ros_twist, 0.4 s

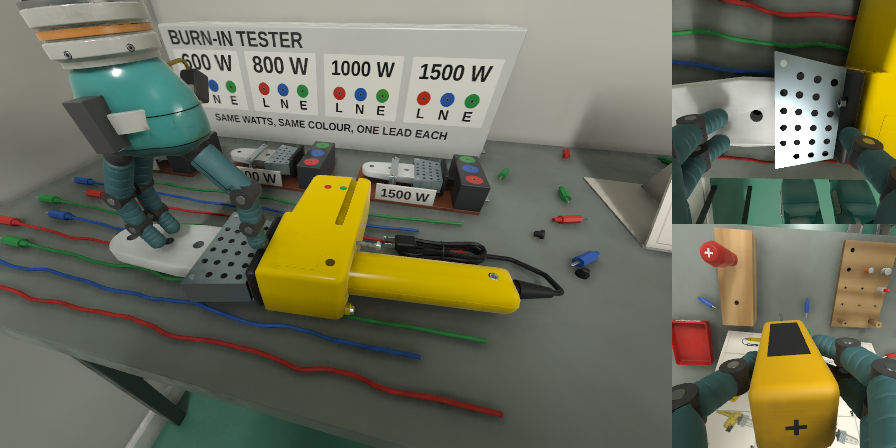R 407 -597 314, 1 4 -100, -11 99 4, 35, tips 0 -24 143, 12 28 146, -12 28 147. L 348 193 72, 1 -8 -100, 5 -100 8, 90, tips 0 54 146, 12 -53 147, -12 -53 147. Base. Head 14 40. Camera 189 20 244, 75 18 -64, 23 -97 0

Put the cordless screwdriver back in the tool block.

right_twist: {linear: {x: 0.014, y: -0.200, z: -0.052}, angular: {x: 0.01, y: 0.01, z: -0.24}}
right_gripper: {position: 0.020}
right_thumb: {thumb_x: 0.000, thumb_y: 0.000, thumb_z: 0.000}
right_index: {index_x: 0.000, index_y: 0.000, index_z: 0.000}
right_middle: {middle_x: 0.000, middle_y: 0.000, middle_z: 0.000}
left_twist: {linear: {x: 0.000, y: 0.000, z: 0.000}, angular: {x: 0.00, y: 0.00, z: 0.00}}
left_gripper: {position: 0.075}
left_thumb: {thumb_x: 0.000, thumb_y: 0.002, thumb_z: -0.003}
left_index: {index_x: 0.000, index_y: 0.000, index_z: 0.000}
left_middle: {middle_x: 0.000, middle_y: 0.000, middle_z: 0.000}
cmd_vel: {linear: {x: 0.000, y: 0.000}, angular: {z: 0.000}}
head: {pan: 0.00, tilt: 0.00}
